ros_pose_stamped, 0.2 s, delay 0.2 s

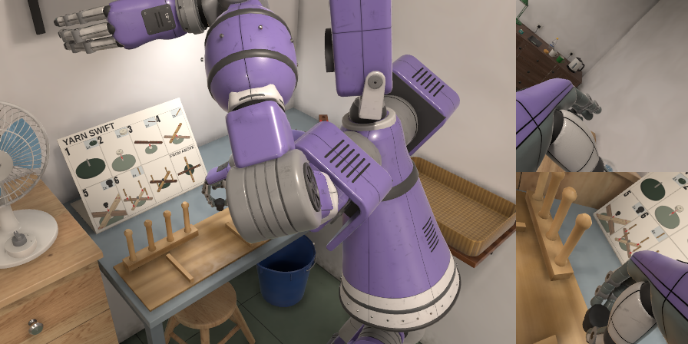R 490 -72 81, 0 0 -100, 88 47 0, 25, tips 15 26 124, 25 64 126, 7 66 125, -10 41 59. L 334 359 785, 98 -7 -20, -6 -100 6, 96, tips 15 12 123, 21 -106 124, 4 -106 125, -13 -107 122. Base. Camera -284 824 1014, 47 -67 -57, -82 -58 0
right_pose: {position: {x: 0.4897, y: -0.0723, z: 0.0814}, orientation: {x: 0.517, y: 0.856, z: 0.002, w: 0.001}}
right_gripper: {position: 0.0245}
right_thumb: {thumb_x: 0.0147, thumb_y: 0.0259, thumb_z: 0.1243}
right_index: {index_x: 0.0251, index_y: 0.0645, index_z: 0.1261}
right_middle: {middle_x: 0.0066, middle_y: 0.0663, middle_z: 0.1251}
right_ring: {ring_x: -0.0099, ring_y: 0.0406, ring_z: 0.0586}
left_pose: {position: {x: 0.3337, y: 0.3593, z: 0.7849}, orientation: {x: 0.775, y: -0.002, z: 0.631, w: 0.043}}
left_gripper: {position: 0.0960}
left_thumb: {thumb_x: 0.0150, thumb_y: 0.0120, thumb_z: 0.1231}
left_index: {index_x: 0.0211, index_y: -0.1056, index_z: 0.1242}
left_middle: {middle_x: 0.0040, middle_y: -0.1062, middle_z: 0.1253}
left_ring: {ring_x: -0.0126, ring_y: -0.1069, ring_z: 0.1215}
base: {forward: 0.0000, left: 0.0000, turn_left: 0.000}

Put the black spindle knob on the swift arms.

right_pose: {position: {x: 0.4743, y: -0.1577, z: 0.1207}, orientation: {x: 0.504, y: 0.864, z: 0.000, w: -0.004}}
right_gripper: {position: 0.0101}
right_thumb: {thumb_x: 0.0191, thumb_y: 0.0592, thumb_z: 0.1118}
right_index: {index_x: 0.0212, index_y: 0.0448, index_z: 0.1192}
right_middle: {middle_x: 0.0059, middle_y: 0.0512, middle_z: 0.1190}
right_ring: {ring_x: -0.0099, ring_y: 0.0421, ring_z: 0.0556}
left_pose: {position: {x: 0.3333, y: 0.3590, z: 0.7850}, orientation: {x: 0.775, y: -0.001, z: 0.631, w: 0.042}}
